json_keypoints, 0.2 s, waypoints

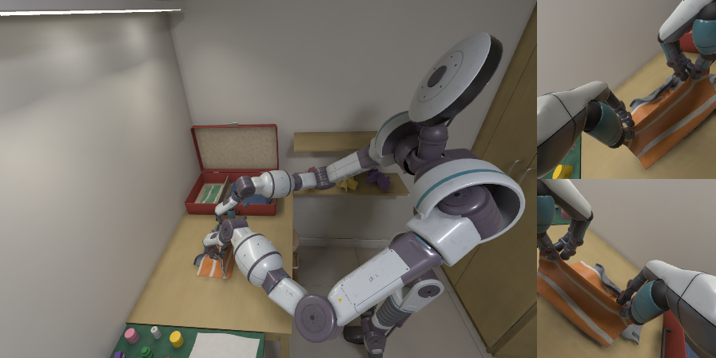R 797 -189 132, 4 0 -100, 98 19 4, 0, tips 22 47 153, 35 64 155, 5 62 153. L 793 4 132, 4 -1 -100, -98 18 -4, 0, tips 24 -44 154, 32 -64 155, 6 -61 152. Base. Camera 441 740 1056, 10 -82 -56, -99 -9 -6
{"right": {"points": [792.4, -189.5, 251.7, 787.5, -191.2, 131.4, 807.1, -187.5, 132.2], "thumb": [22.5, 47.5, 153.3], "index": [34.7, 63.9, 154.9], "middle": [5.4, 61.6, 153.1]}, "left": {"points": [788.6, 5.6, 251.6, 783.3, 6.0, 131.3, 802.9, 2.3, 132.1], "thumb": [23.8, -43.7, 153.6], "index": [32.4, -64.0, 154.8], "middle": [6.0, -60.5, 152.4]}, "base": [0.0, 0.0, 0.000]}

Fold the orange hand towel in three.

{"right": {"points": [797.9, -189.8, 251.2, 792.7, -191.6, 130.9, 812.6, -187.8, 131.7], "thumb": [24.8, 75.4, 141.4], "index": [29.0, 46.1, 146.8], "middle": [6.7, 53.8, 149.3]}, "left": {"points": [794.5, 5.8, 251.6, 789.1, 6.3, 131.3, 808.7, 2.6, 132.1], "thumb": [24.7, -72.6, 141.9], "index": [28.9, -45.9, 146.6], "middle": [6.5, -55.2, 149.4]}, "base": [0.1, 0.0, 0.000]}
